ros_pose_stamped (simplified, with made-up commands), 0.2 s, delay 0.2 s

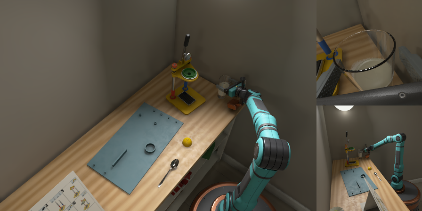R 657 -300 124, 96 9 -26, 9 -100 0, 94. Base. Camera -181 640 1347, 56 -31 -77, -49 -87 0
pose: {position: {x: 0.6570, y: -0.2997, z: 0.1237}, orientation: {x: -0.794, y: -0.036, z: -0.606, w: 0.029}}
gripper: {position: 0.0938}
base: {forward: 0.0000, left: 0.0000, turn_left: 0.000}

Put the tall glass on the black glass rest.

pose: {position: {x: 0.6573, y: -0.3001, z: 0.1242}, orientation: {x: -0.794, y: -0.036, z: -0.606, w: 0.029}}
gripper: {position: 0.0848}
base: {forward: -0.0001, left: -0.0001, turn_left: 0.000}
